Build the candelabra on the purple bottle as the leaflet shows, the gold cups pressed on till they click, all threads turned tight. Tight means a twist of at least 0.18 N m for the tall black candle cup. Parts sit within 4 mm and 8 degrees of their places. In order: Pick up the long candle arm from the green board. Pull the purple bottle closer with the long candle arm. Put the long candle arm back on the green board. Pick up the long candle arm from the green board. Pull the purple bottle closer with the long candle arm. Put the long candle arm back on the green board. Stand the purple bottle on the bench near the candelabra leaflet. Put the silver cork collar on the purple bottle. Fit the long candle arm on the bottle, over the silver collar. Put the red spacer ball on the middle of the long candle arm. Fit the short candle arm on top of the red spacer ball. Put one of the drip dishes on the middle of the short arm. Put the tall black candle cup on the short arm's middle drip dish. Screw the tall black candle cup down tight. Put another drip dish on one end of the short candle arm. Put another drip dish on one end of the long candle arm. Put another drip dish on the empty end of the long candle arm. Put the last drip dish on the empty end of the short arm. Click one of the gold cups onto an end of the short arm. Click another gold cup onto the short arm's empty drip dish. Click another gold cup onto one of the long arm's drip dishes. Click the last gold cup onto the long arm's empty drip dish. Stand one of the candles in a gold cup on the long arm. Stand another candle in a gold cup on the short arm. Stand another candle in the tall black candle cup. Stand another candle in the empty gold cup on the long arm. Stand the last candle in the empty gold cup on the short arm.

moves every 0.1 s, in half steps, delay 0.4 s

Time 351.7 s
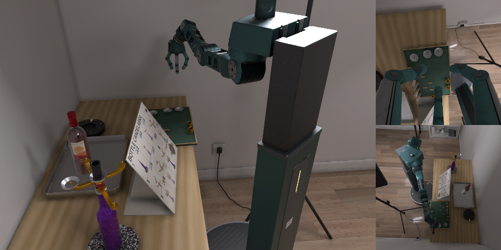C531 R485656656499600502586502450056t500464652i531518653m469518652e522614586

R500560500e502556498
R500560500e502556498
R500552500e500550500
R500548500e500548500
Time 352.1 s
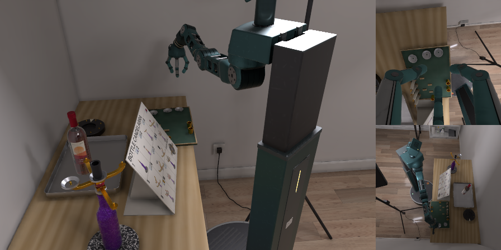C531 R485663656499600502586502450056t500464652i531518653m469518652e522620586

R500546500e500548500
R500546500e500548500
R500546500e500548500
R500546500e500548500
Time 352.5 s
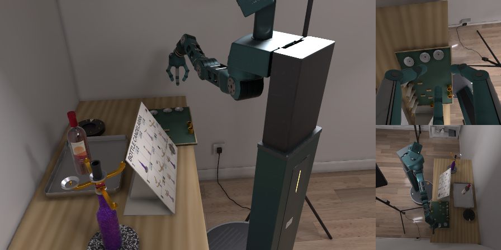C531 R485675656499600502586502450056t500464652i531518653m469518652e523631585

R500548498e500550500
R500544500e500546500
R500548500e500548500
R500548500e500548500
